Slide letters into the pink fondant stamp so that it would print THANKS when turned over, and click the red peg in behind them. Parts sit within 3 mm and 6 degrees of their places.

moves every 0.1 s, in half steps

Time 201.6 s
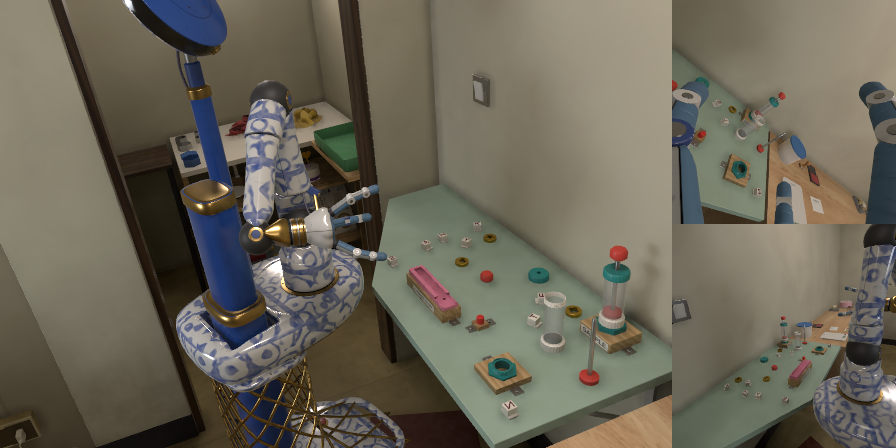C528 R504653530598507519521465408142t500418647i571541647m429541647e453595578

hold
R502500500t500506500i495497500m505497500
R504500501t500512500i490494500m510494500
Rt500511500i490494500m510494500
Rt500509499i491495499m509495499
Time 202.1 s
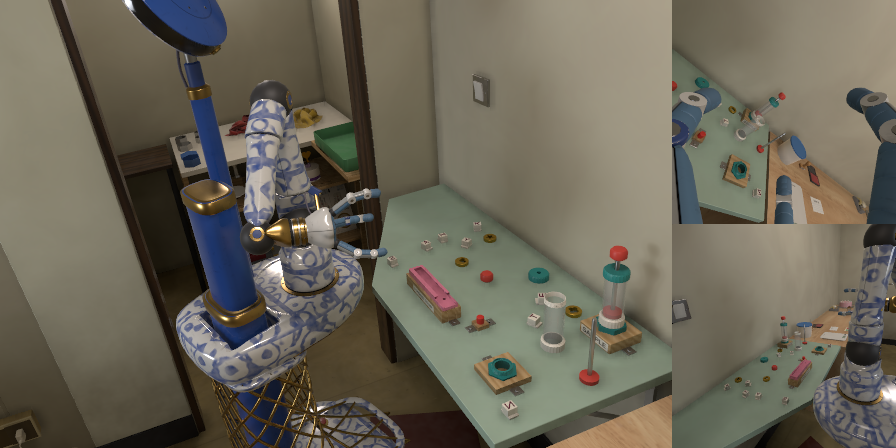C528 R504654531598507519521465409123t500430647i560535647m440535647e453595578

Rt500506500i491495500m509495500
Rt500505500i490495500m510495500
Rt500506500i490494500m510494500
Rt500507500i490494500m510494500
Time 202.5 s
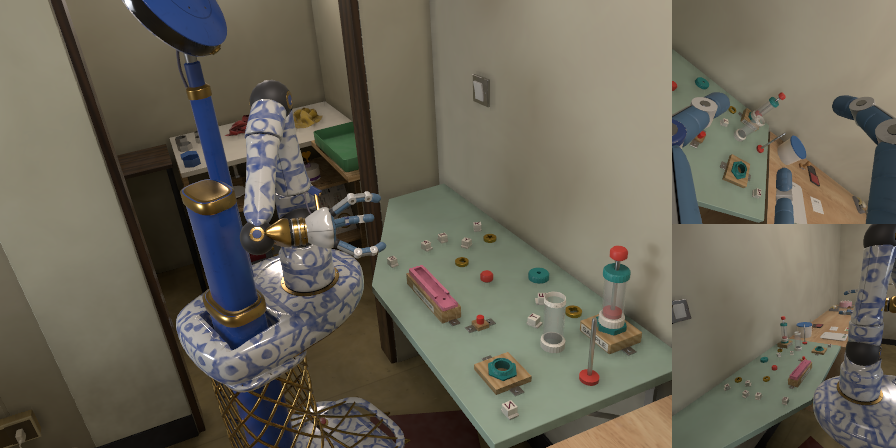C528 R504654531598507519521465409099t500438647i548528647m452528647e453595578

Rt500508500i490494500m510494500
Rt500508500i490494500m510494500
Rt500508500i490494500m510494500
Rt500508500i490494500m510494500
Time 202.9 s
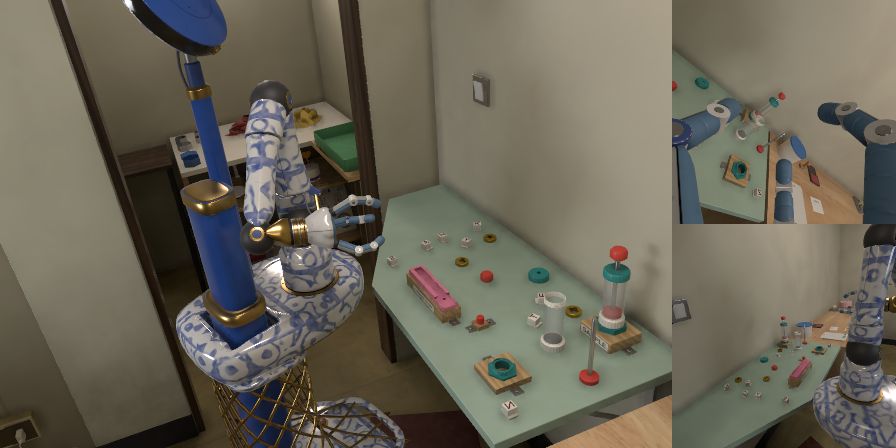C528 R504654531598507519521465408074t500448647i536521647m464521647e453595578

Rt500508500i489494500m511494500
Rt500511500i494497500m506497500
Rt500512500i495497500m505497500
Rt500512500i497498500m503498500
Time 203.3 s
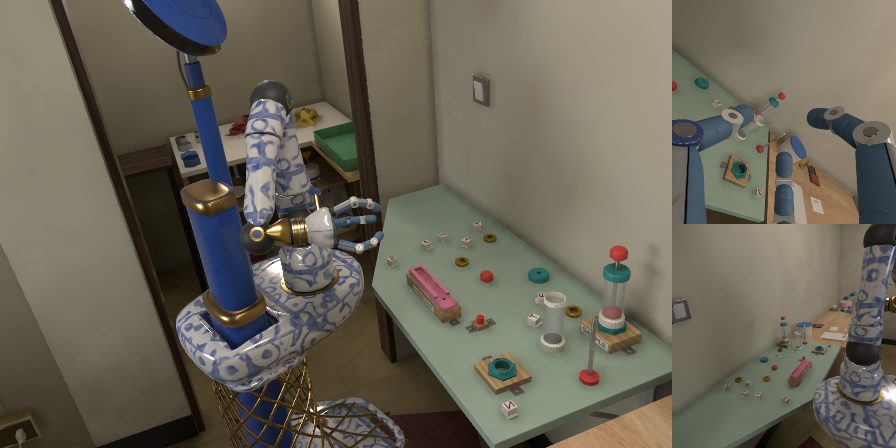C528 R504654531598507519521465408052t500462647i528516647m472516647e453595578

Rt500503499i496497499m504497499
Rt500511497i484491494m516491494
Rt500505500i499500500m501500500
R505504503500498502500t500507499i494497498m506497498
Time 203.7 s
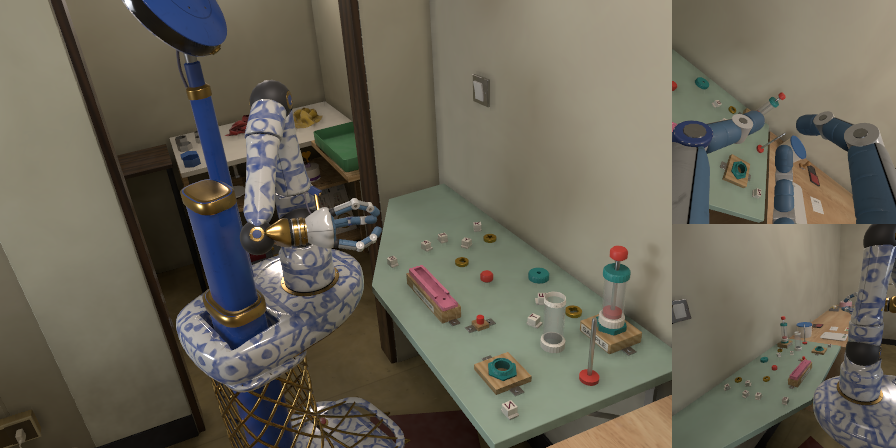C528 R504654531598507519521465409034t500471646i520512645m480512645e453595578

R515514515502490508500t500499501i507504502m493504502
R529530531505480515500
R541548551505470523500t500498501i506503502m494503502
R550566573505458532500
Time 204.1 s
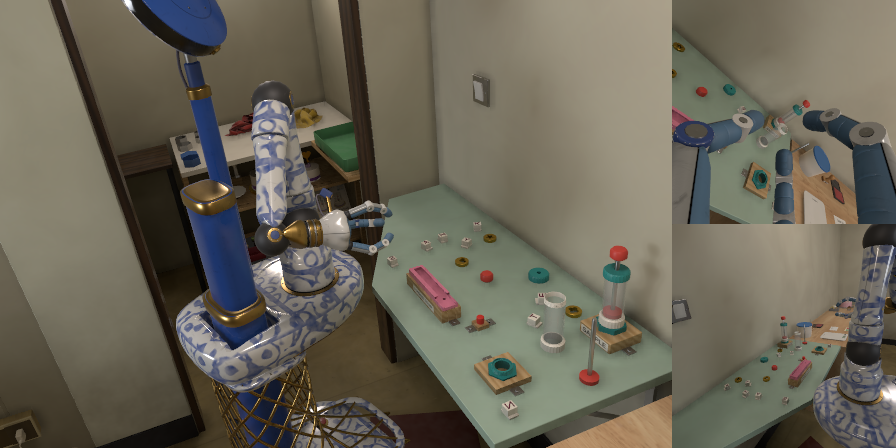C528 R509660537593516532536470411042t500470646i525514646m475514646e454595577

R552580593502448540500
R544592611496438548500
R527600621486430552500
R508606625479424554500
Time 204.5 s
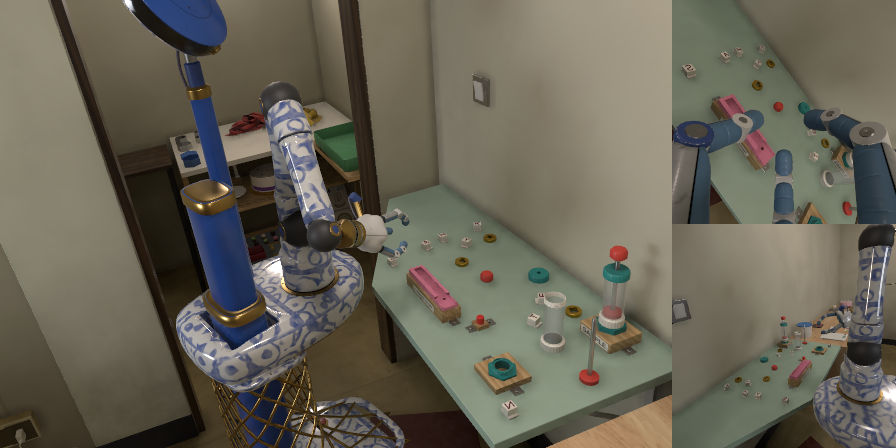C528 R517682564555547569581489442044t500470646i526515647m474515647e459595574

R491608622468416550500
R478602609456412542500
R471598594447408531500
R475590577445406520500
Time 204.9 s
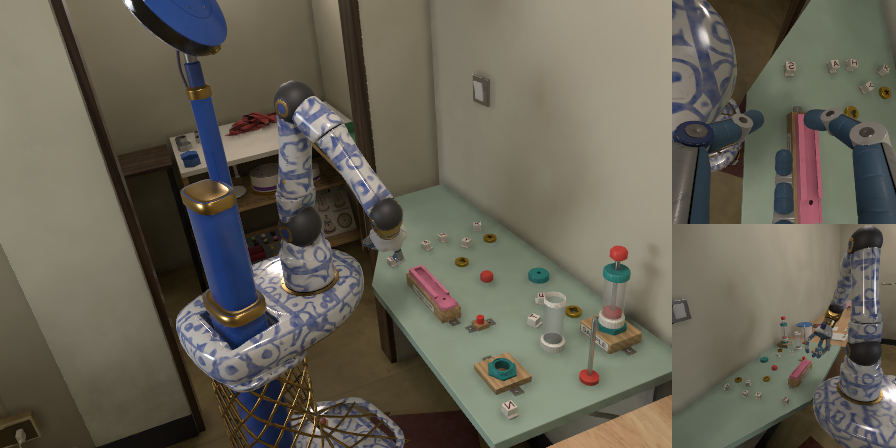C528 R510704585493577564600506504044t500470646i526515647m474515647e467596574

R485578564444404506500e543504530
R500568559447404491500e537504539
R514556567455406479500e527504543
R522546577466408472500
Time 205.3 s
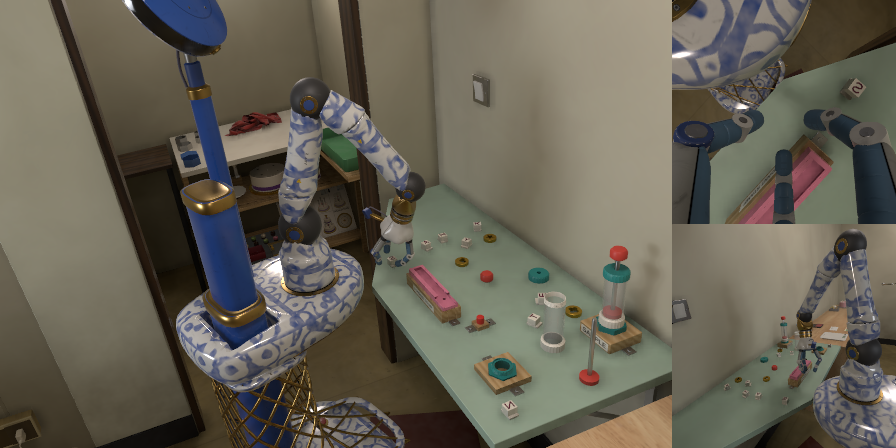C528 R510719597472594518576510564044t500470646i526515647m474515647e475597581

R525534589477414468500
R521526598487422466500
R512518604493430469500
R502514598501440473500
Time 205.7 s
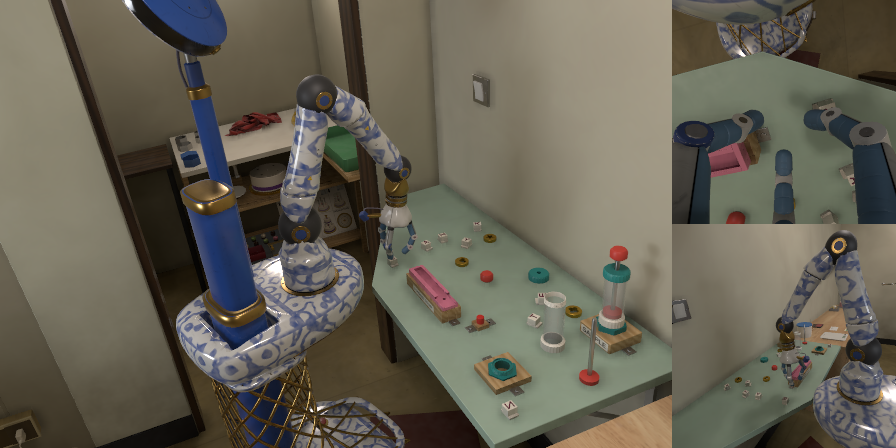C528 R514724617490599498533505594044t500470646i526515647m474515647e478598589

R496510587504450479500
R490504570505462485500
R491502547504476491500
R495502524503488495500
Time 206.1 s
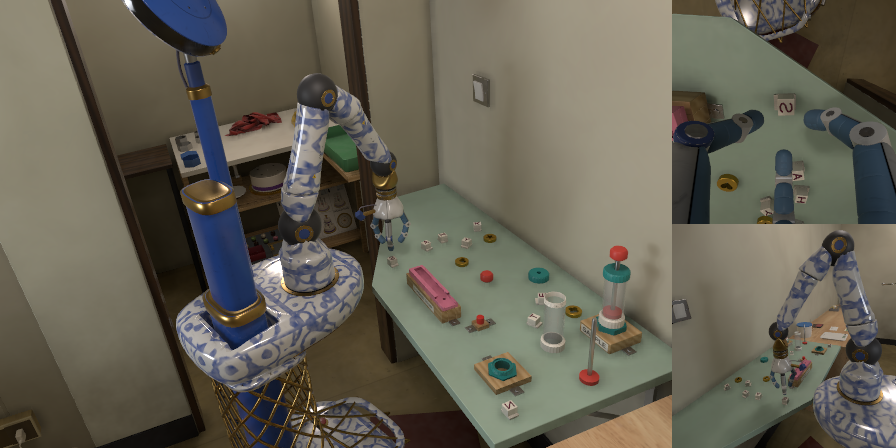C528 R512725630500600499509501600044t500470646i526515647m474515647e478598594

hold
hold
hold
R499502496502500500500
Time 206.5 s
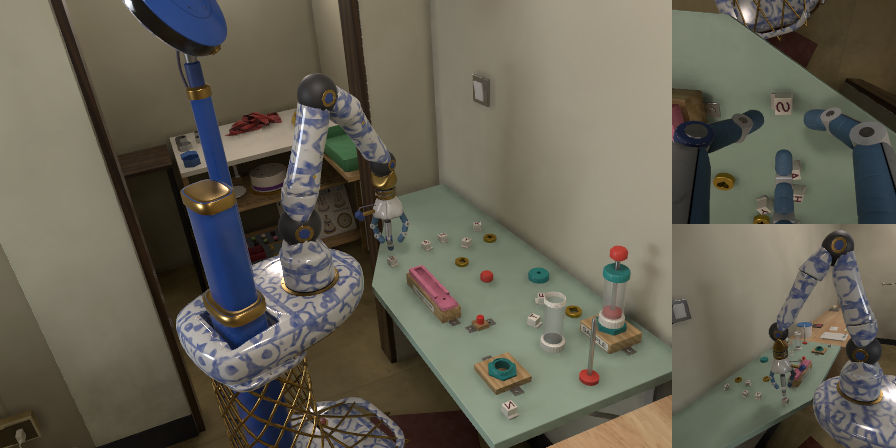C528 R512726630500600500508500600044t500470646i526515647m474515647e478598594

R497506496t500502500i497499500m503499500
R497516495502498502500t500505500i495498500m505498500
R497528495i495497500m505497500
R499542496t500504500
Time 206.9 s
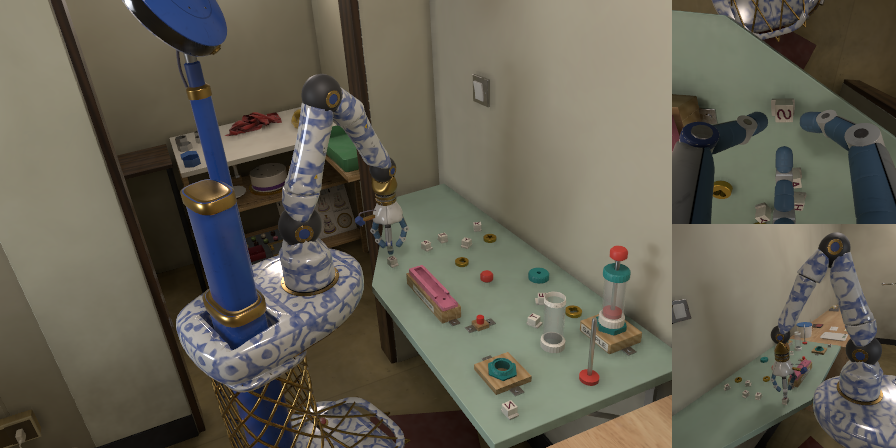C528 R512730629499600501507499600034t500475646i521513647m479513647e481599595

R500548500t500503499i496497498m504497498
R500544500t500501500i499499500m501499500
R500534500t500502500i496498499m504498499
R500522500t500501501i500500501m500500501
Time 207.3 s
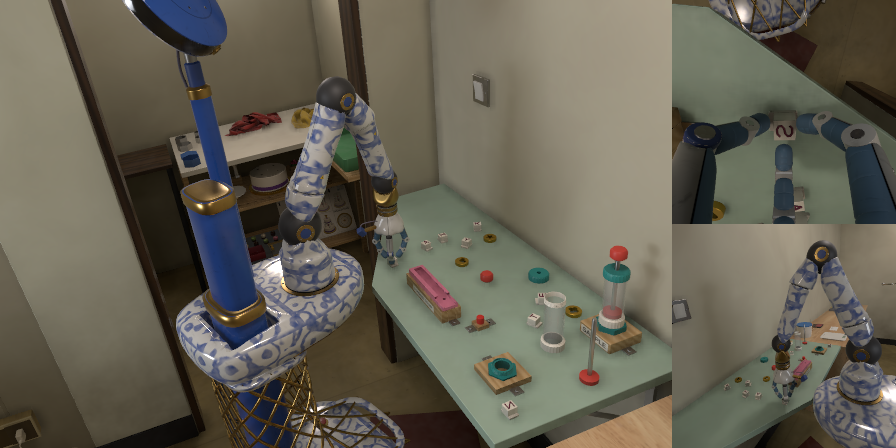C528 R512738629499600501507499600027t500477646i518511646m482511646e489603599

R500512500t500504501i497498501m503498501
Rt500504500i497498500m503498500
R500500498t500506500i496498500m504498500
Rt500500499i500500499
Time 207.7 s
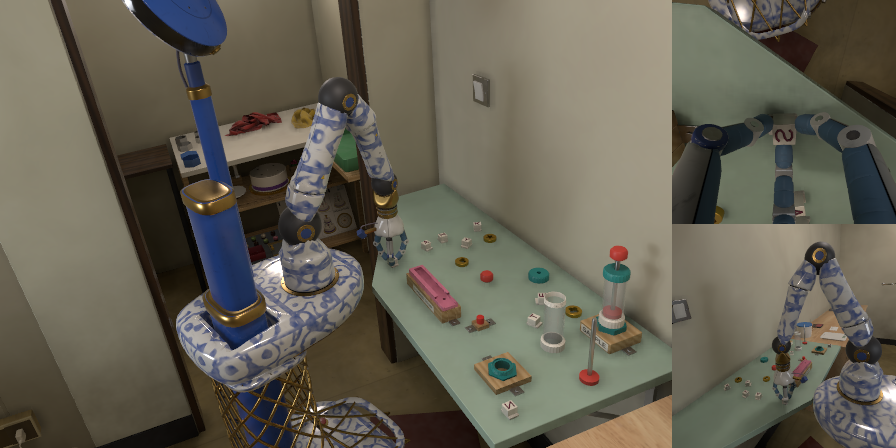C528 R512739629499600501507499600024t500480647i517510647m483510647e490604600

Rt500505498i494496497m505497497
Rt500509496i489492494m510494494
Rt500511496i487492494m511493494
R500498500t500508496i490494495m508495496
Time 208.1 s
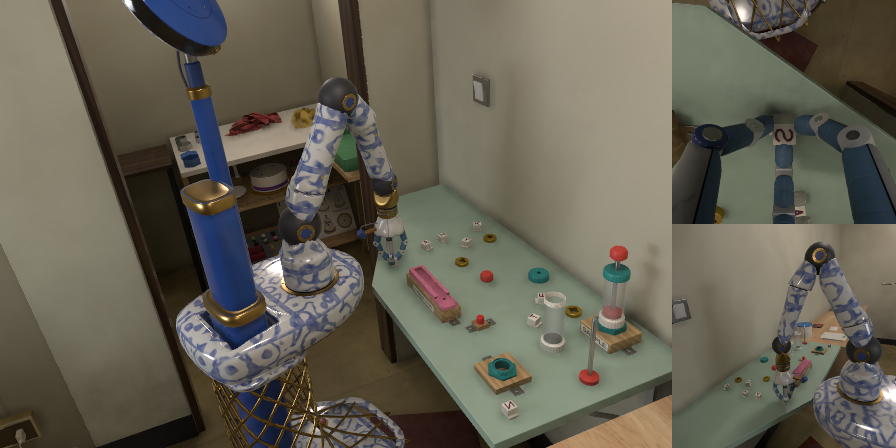C528 R512739629499600501507499600021t500481647i516510646m485509646e490604600

R500490500
R500478500
R501452496500502500500t500508497i491493495
R505428487500508500500
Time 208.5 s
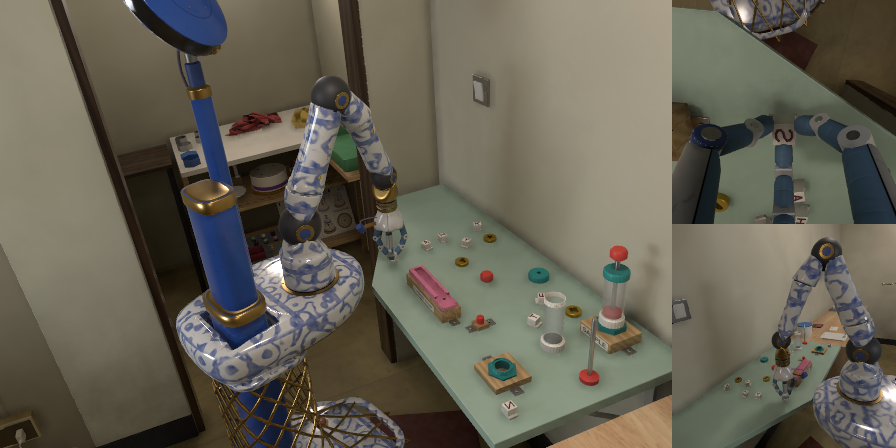C528 R512732628500600501508499600021t500481646i516510646m485509646e486601597

R516424462500524500500
R528438437500540500500t500510496i489492494m510495495
R542462407500556500500t500511495i487491493m512494494
R550482387500568500500
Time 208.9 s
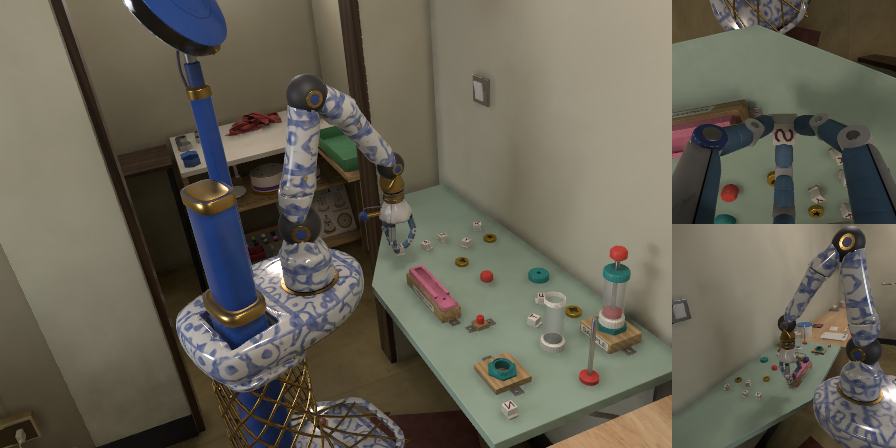C528 R519721614500600502539498592021t500481646i516510646m485509646e472596589

R554496376500572502500
R554500376500574500500
R555500372498576500500
R553500374498576500500
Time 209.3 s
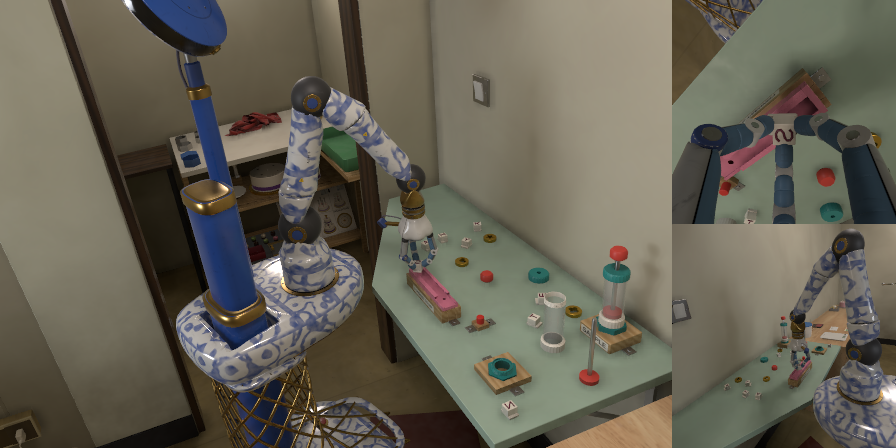C528 R530721588500600502581498559020t500481646i516510646m485509646e475597584

R555500374498576500500
R555502374496576501500
R553506374496574501500
R551510383496570499500
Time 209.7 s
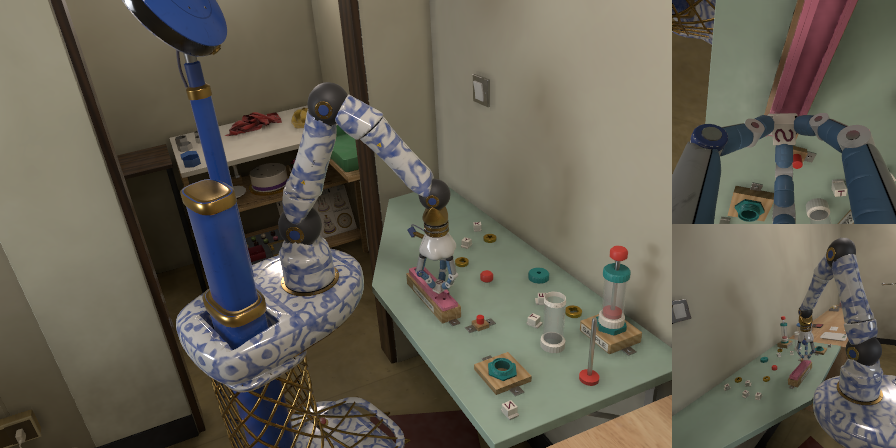C528 R541722563500600502600500510020t500481646i516510646m485509646e485600577

R541520405498558498500
R532530428498544498500
R518528459498524498500
R507520484498510498500
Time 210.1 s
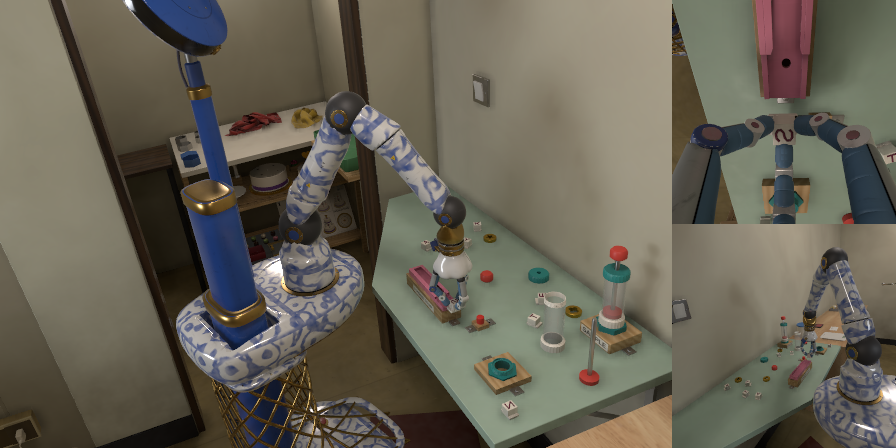C528 R547727550501600501599499483020t500481646i516510646m485509646e494605572

R501508496
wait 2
R500500500
hold
R500502502502500502500
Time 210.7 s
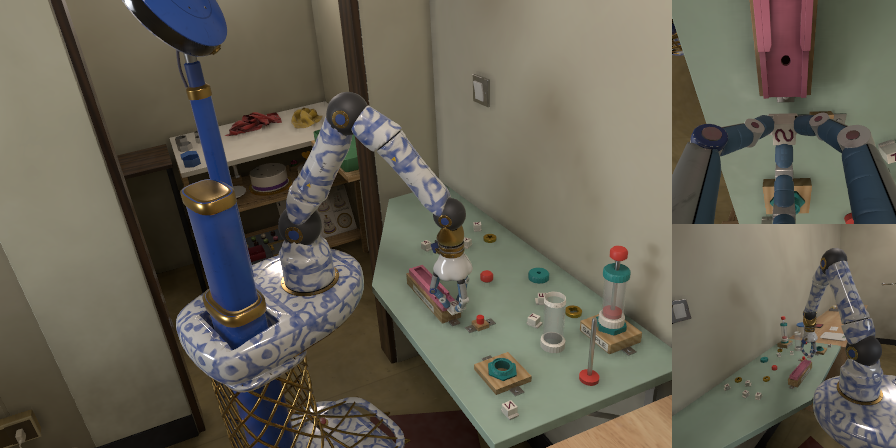C528 R547728550501600500598499483020t500481646i516510646m485509646e495605572

R503502504
R502504508505500503500
R499504515507498503500i487490492
R492502522
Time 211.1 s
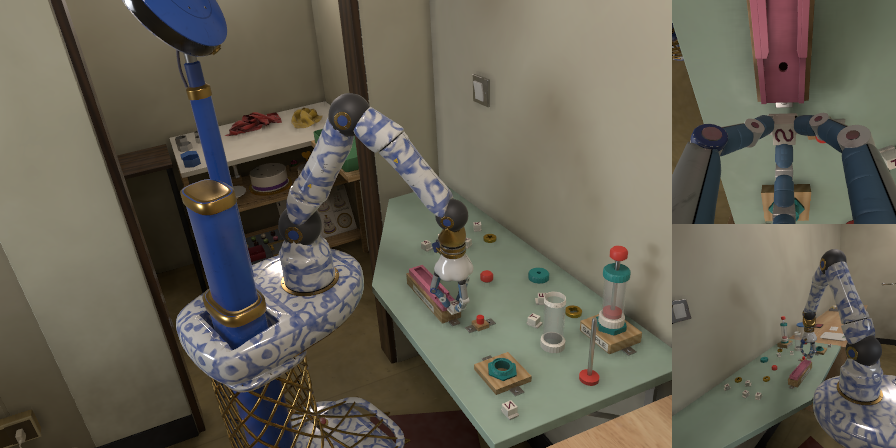C528 R547728552499600504599501483020t500481646i516510646m485509646e496606571

R488502531502500502500
R487502535
R487504537
R485504538
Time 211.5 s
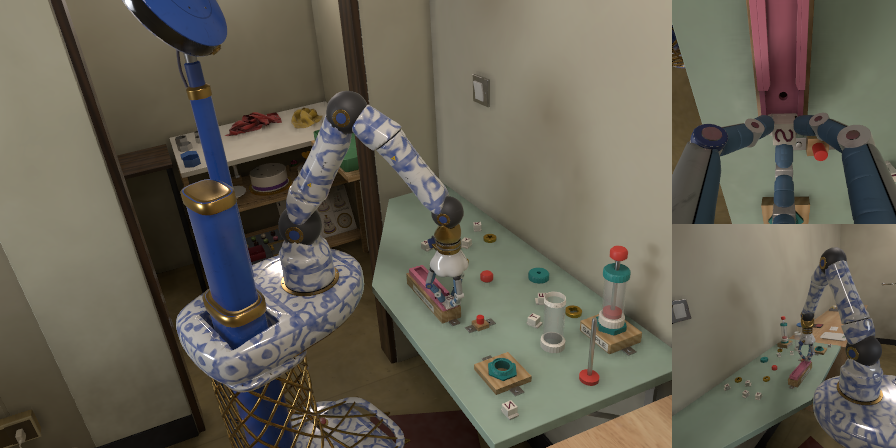C528 R545729559499600505599502483020t500481646i516509646m485509645e495605574

R485502538
R485502538
R486504540
R487502535
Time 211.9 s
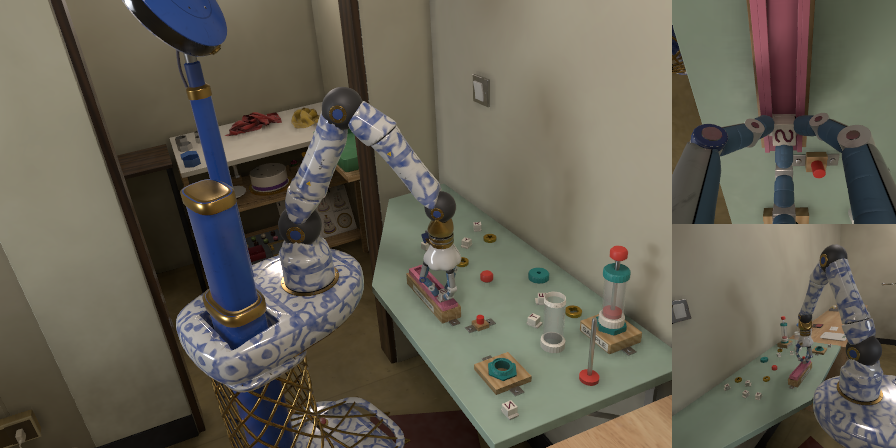C528 R542729566499600504599502483020t500481646i516510646m485509645e492603577

R490502529t500508496i491492495m508495496
R494502518t500503499i497497499m503498499
R496502511t500499500i501500500m499500500
Rt500499500i501501500m499501500
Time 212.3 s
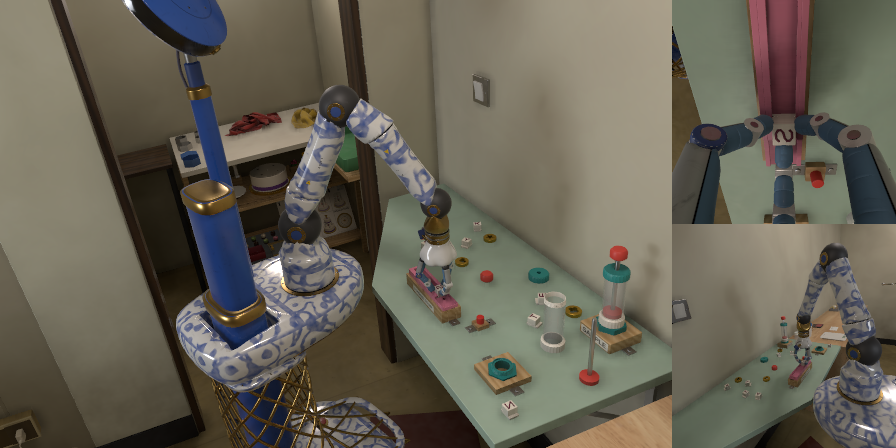C528 R540729571499600504599502483022t500480646i517510646m485509646e491603579

Rt500498500i501501500m498501500
Rt500498500i502501500m498501500
Rt500494500i505502500m495503500
Rt500490500i508504500m492505501
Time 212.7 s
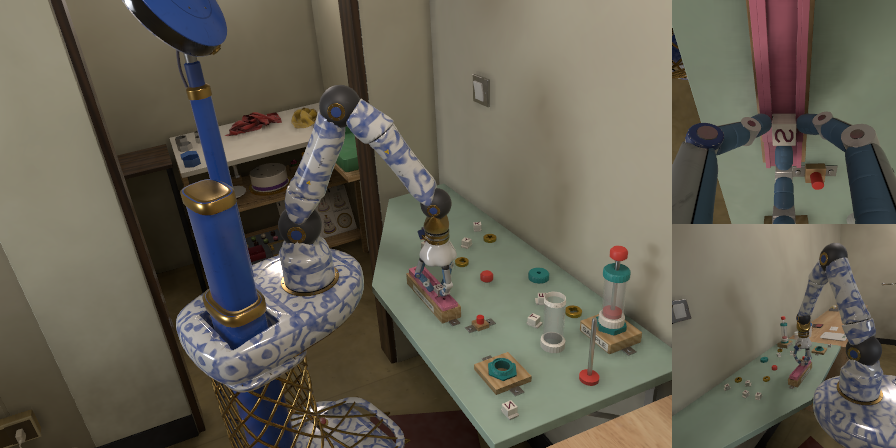C528 R540729571499600505599502483028t500477646i520512646m482510646e491603579

Rt500490500m493504501
Rt500496500i504502500
Rm497501500
R500492500t500502500
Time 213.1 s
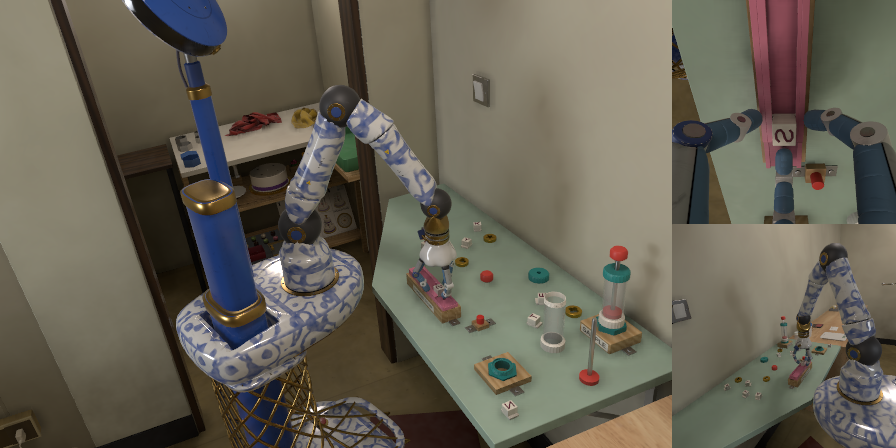C528 R540729571499600505599502483044t500469646i526515646m475514647e491603579

R500482502m499501500
R505472513
R512468528
R526478558
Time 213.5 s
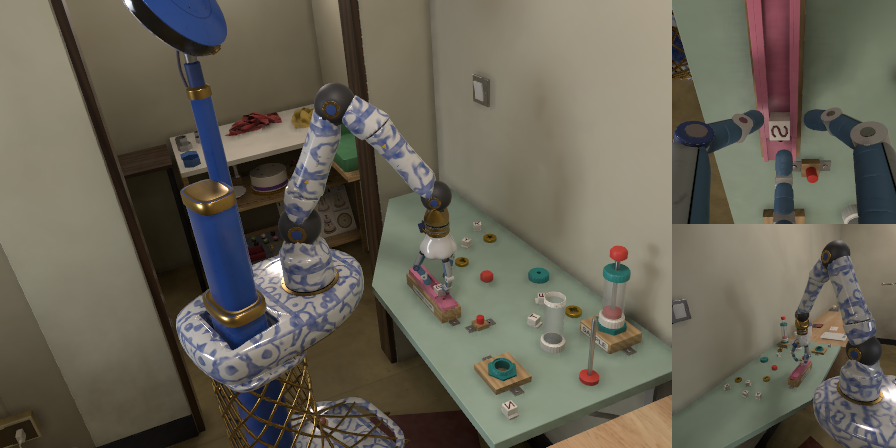C528 R541724574499600505599502483043t500470646i526515646m474515646e488601580

R540490586498498498500
R550498610
R554500621
R557500625500498500500e541522540
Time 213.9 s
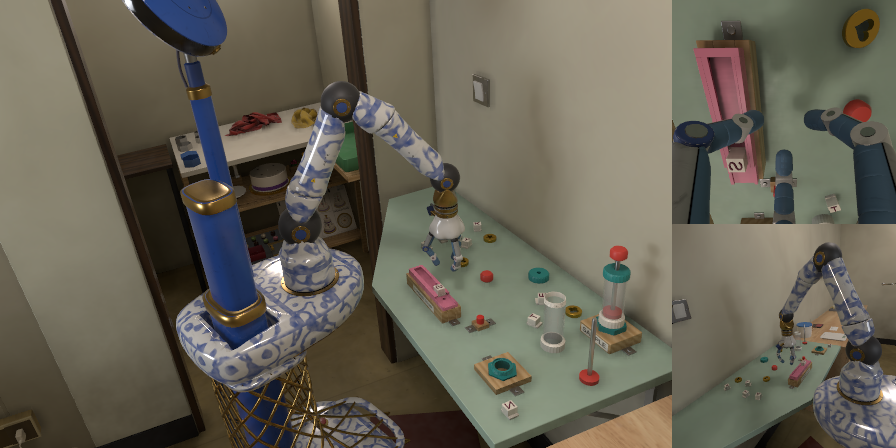C528 R550723594499600503599502484043t500470646i526515646m474515646e493603588

R557500627500496498500e542528542
R557500627
R555500627500498498500
R557500627500498498500
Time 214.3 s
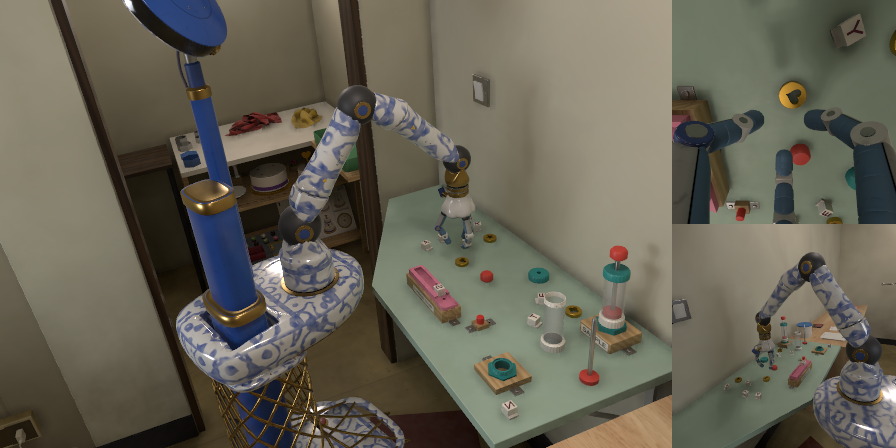C528 R561723617499600502599501485043t500470646i526515646m474515646e502610599

R557500627500498498500
R557500627500498498500
R555502627500498498500
R554512621500498498500
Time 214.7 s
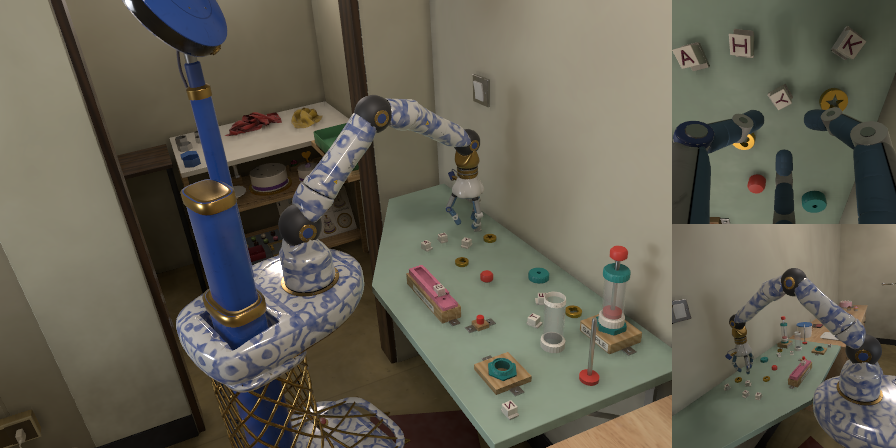C528 R573723647499600500599501487043t500470646i526515646m474515646e511622612

R551522614500496498500
R542538593
R532544567
R520536537
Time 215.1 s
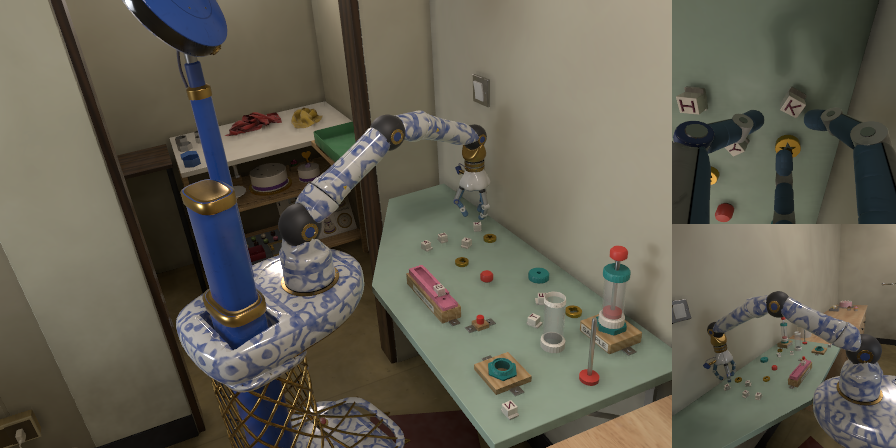C528 R582730667499600499599501488043t500470646i526515646m474515646e518641624

R509522514
hold
hold
hold
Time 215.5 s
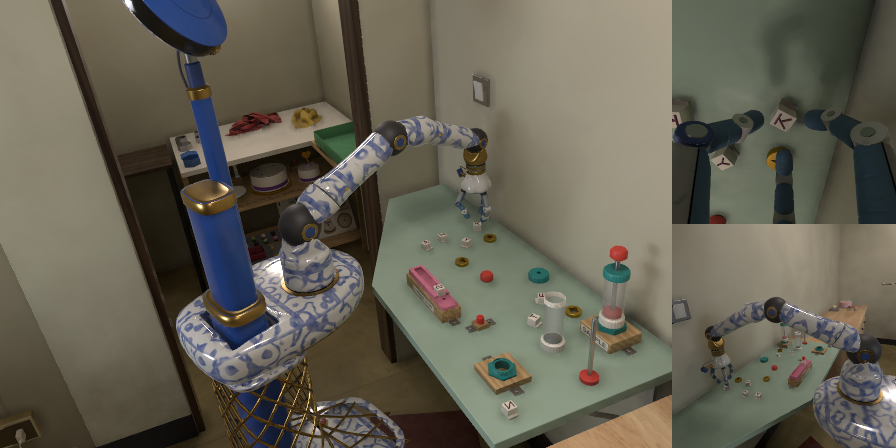C528 R583733669500600500599500488043t500470646i526515646m474515646e519644626

hold
R500504498t500504500i496498500m504497500
R499508496
R499516496t500504500m504498500
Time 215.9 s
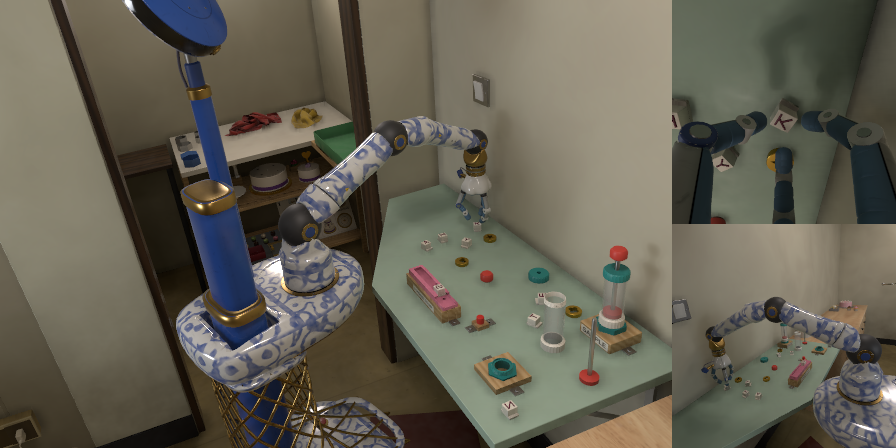C528 R583734669500600500599500488038t500473646i524514646m477513647e519643626

R501522496t500501500i499500500m501500500
R502526498t500504499i495497498m505497498
R500524500t500501500i499499500m502499500
R498518500t500504501i497498501m503498501
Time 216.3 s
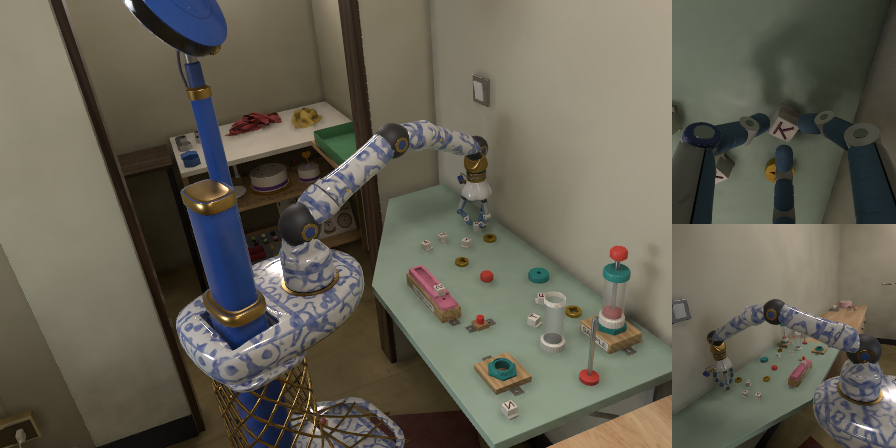C528 R583739668500600500599500488030t500476646i520512646m481511646e520646626

R500510500t500503501i498499501m502499501
R500504500t500504500i497498500m504498500
Rt500506500i496497500m505497500
R500500500i499500500m501500500
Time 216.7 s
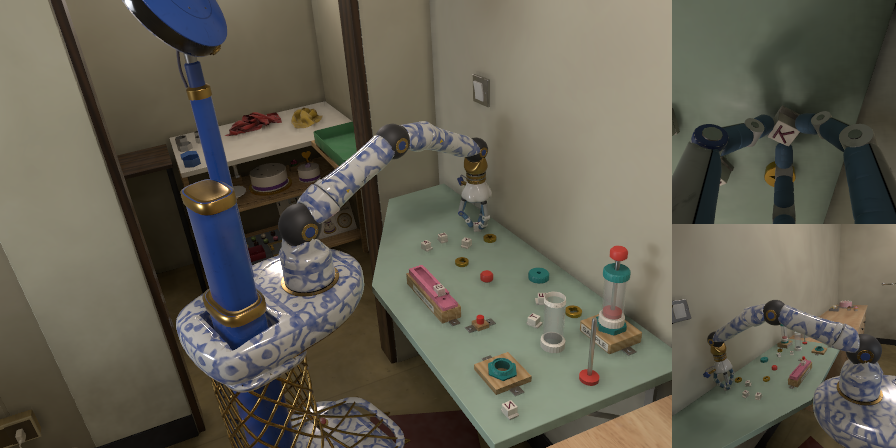C528 R583740668500600500599500488024t500481647i518510647m483510647e521646626

Rt500502499i497499499m503498499
Rt500505497i492495496m509495495
Rt500508495i487492493m514492492
R500498500t500509495i486492492m514492492
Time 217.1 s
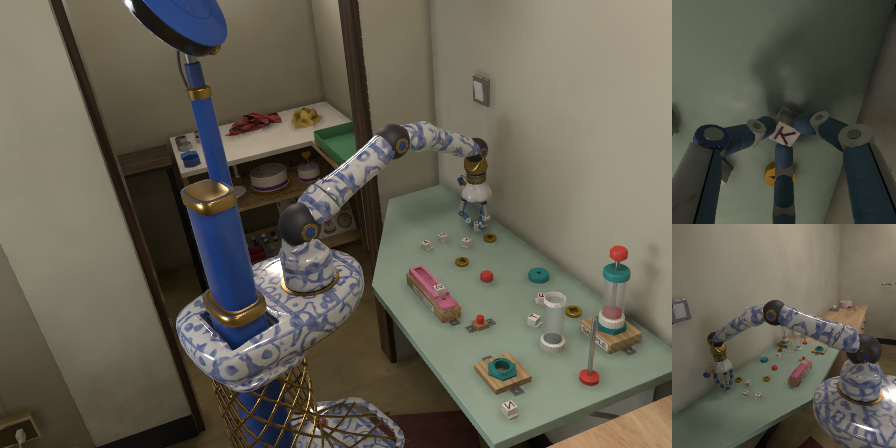C528 R583740668500600500599500488020t500483646i518509646m484509646e521646626

R500492500i486494493
R500480498
R497454495502498500500m513494494
R495432487502494500500t500508497
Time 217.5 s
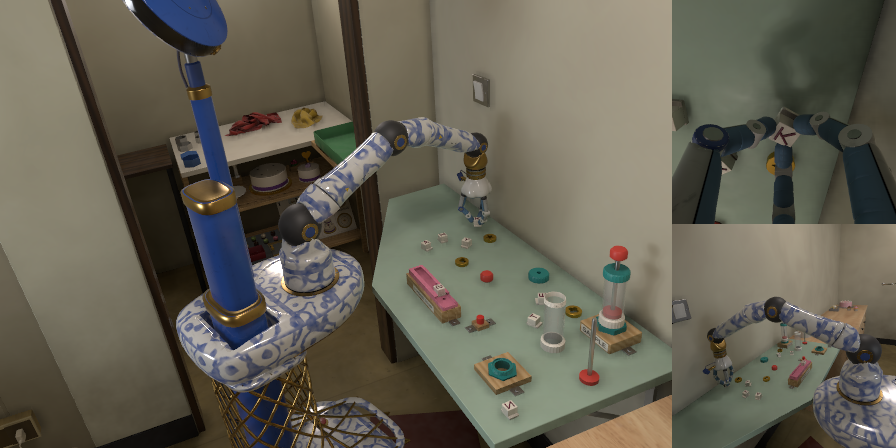C528 R583734667500600501599500489020t500483645i517509646m484509646e520643625

R489426466500482500500
R481434439500468500500
R473458410500454500500
R467480390500446502500
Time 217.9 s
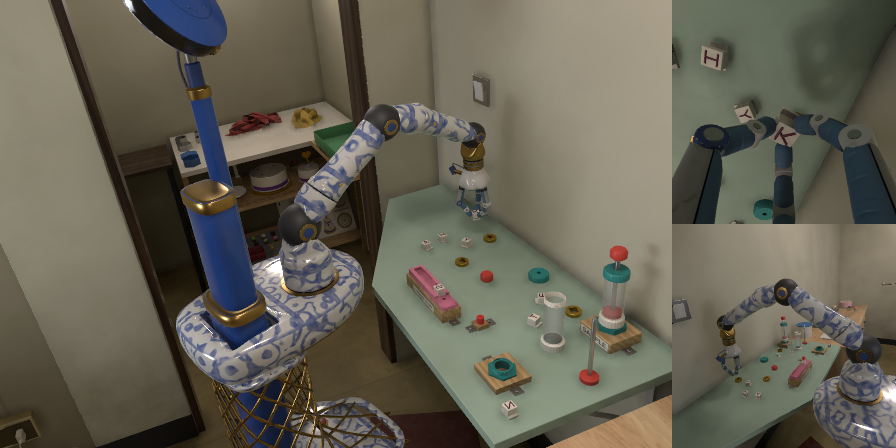C528 R579723656501600502600499510020t500483646i517509646m484509646e515629616

R463494381498440502500
R462498377498438500500
R462500377498438500500
R462500375498436502500i486495494m514494493
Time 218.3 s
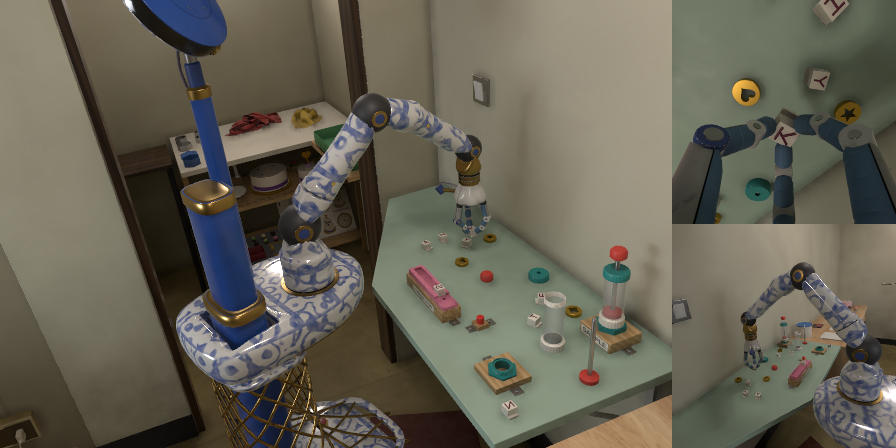C528 R571722628501600502583498556020t500483646i517509646m484509646e509616600

R462500377500438502500
R460500378500436502500
R460500378498438500500
R462500377498436500500e469478431
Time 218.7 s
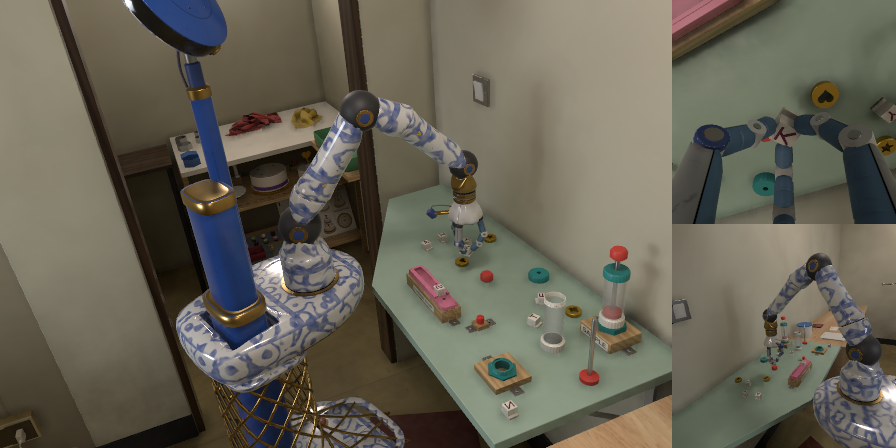C528 R563722603500600502550498587020t500483646i517510646m484509646e502609585

R462500379500436500500
R462500377500438500500
R460500378498438500500
R460500378498436500500
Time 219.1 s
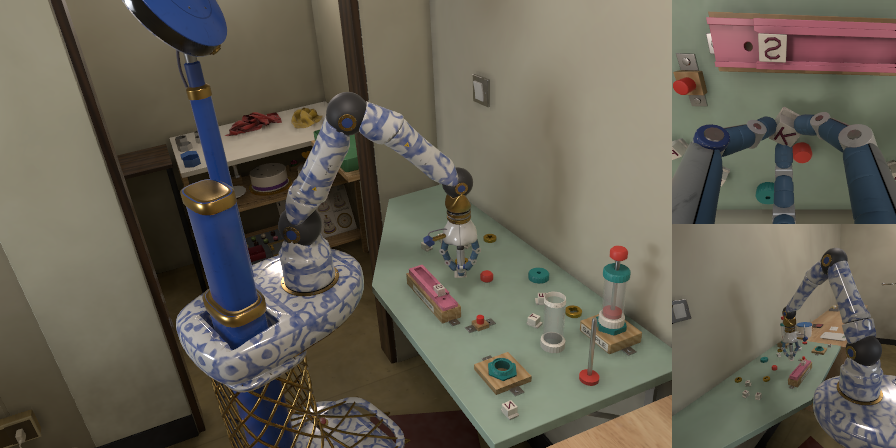C528 R555722577500600502507498600020t500483646i517510646m484509646e495605572

R463504381500438500500m515495493
R464510387500442500500
R471522410498452500500
R478528435498464500500
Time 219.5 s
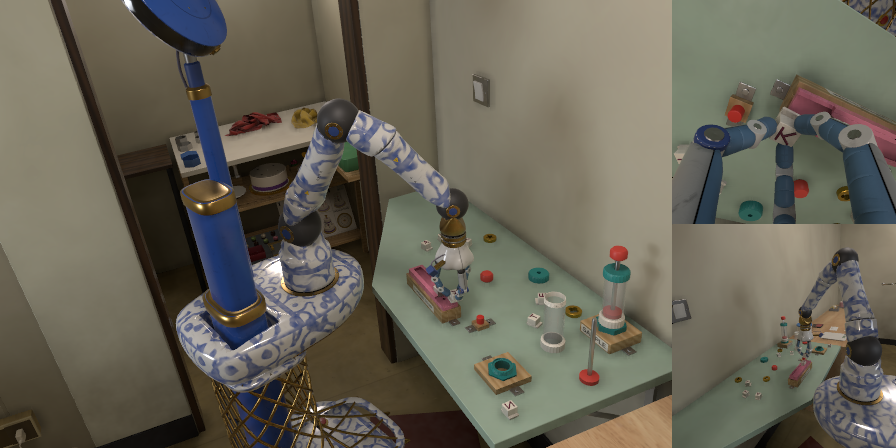C528 R548725556500600503469497595020t500484646i517510646m485510646e490605561

R488526464498480500500
R494516483498492500500i485495493
R499508496
R500502500
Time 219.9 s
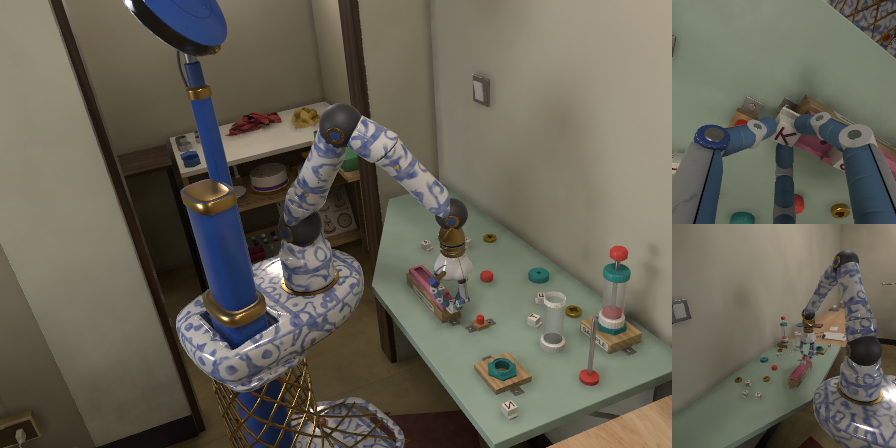C528 R547728553500600502463498593020t500484646i517510646m485510646e491607558

hold
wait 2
R500500502
R499498506
R497498513
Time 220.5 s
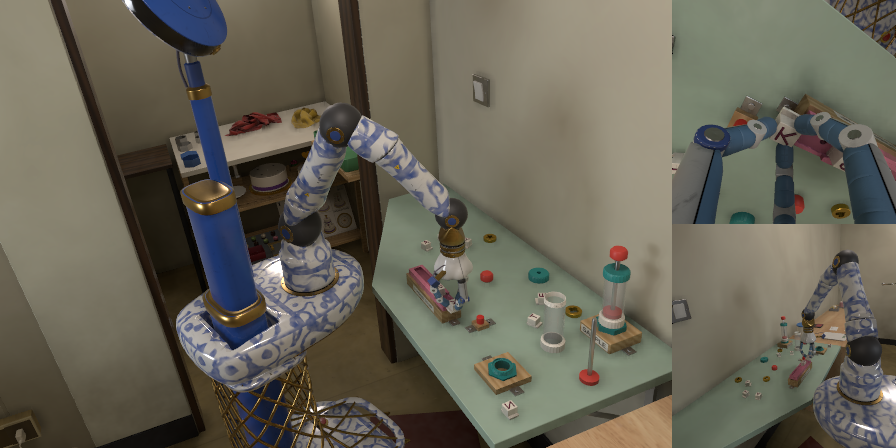C528 R547728553500600502463498593020t500484646i517510646m485510646e491607559

R492498522
R490500529
R488502531
R487506533
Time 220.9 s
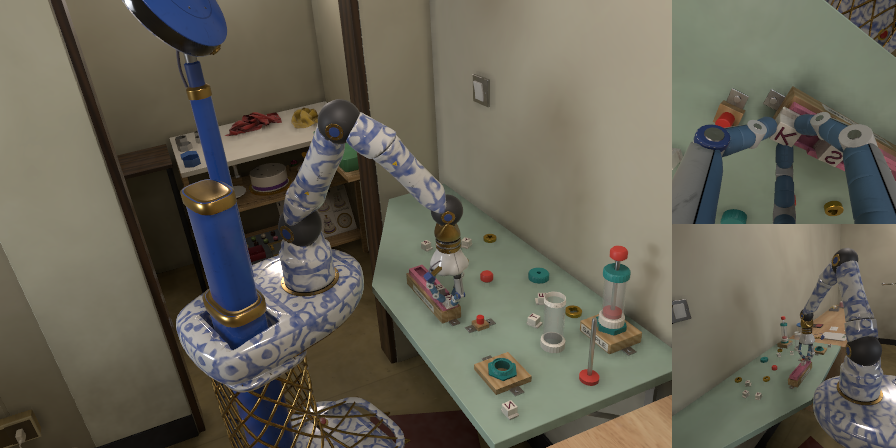C528 R545728558500600502463498593020t500484646i517510646m485510646e491606561

R487504535t500506497i484495493
R487502535
R487502535
R489500533
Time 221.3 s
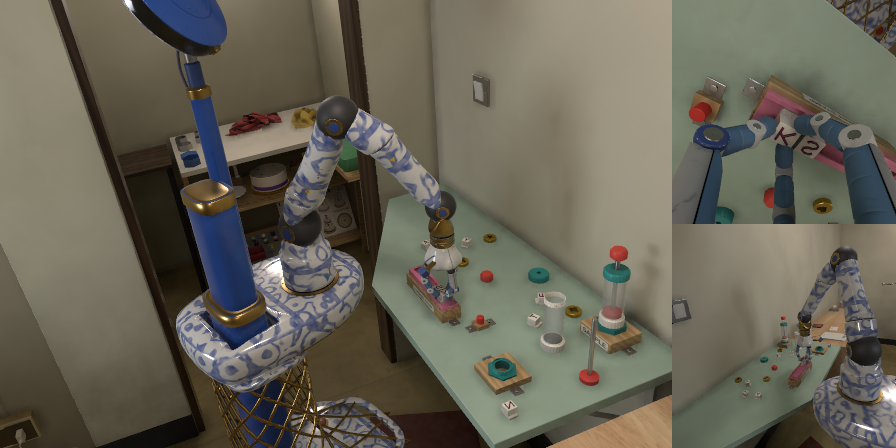C528 R543729565500600502463498593020t500483646i517510646m484509646e490604565

R490502529
R491502524t500505498i488497495m512496495
R494500518t500502500i496499499m504499499
R496502511t500499500i501500500m499500500
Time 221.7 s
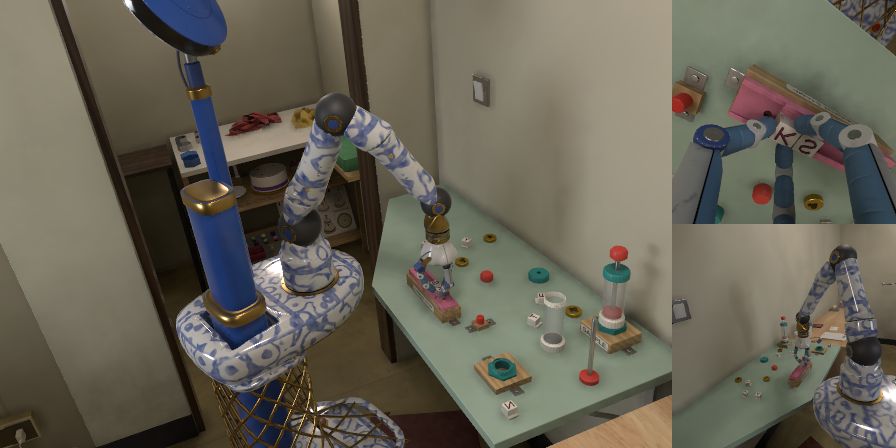C528 R541729570500600502463498593021t500483646i517510646m484509646e489603567

Rt500499500i501501500m499501500
Rt500498500i501501500m499501500
Rt500497500i502501500m498501500
Rt500494500i505503500m495504500
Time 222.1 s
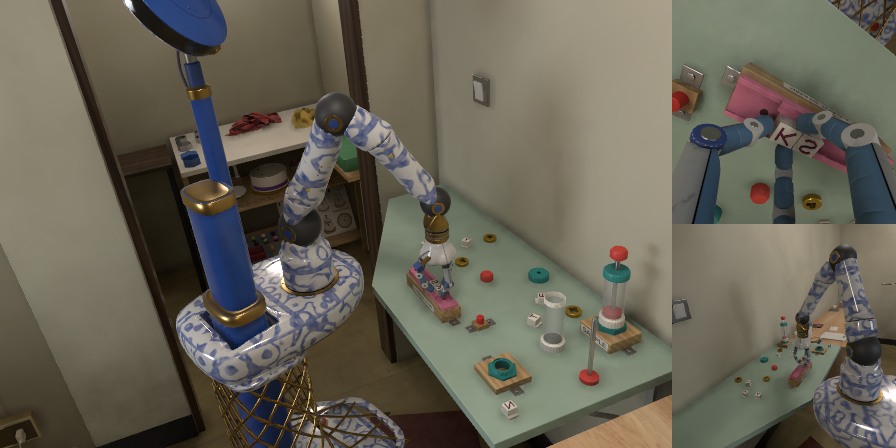C528 R540729571499600502463498593026t500480646i520511646m482510646e489603567

R500500500t500491500i509506500m490506500
Rt500492500i510507500m490506500
Ri508506500m492504500
Ri502501500m498501500
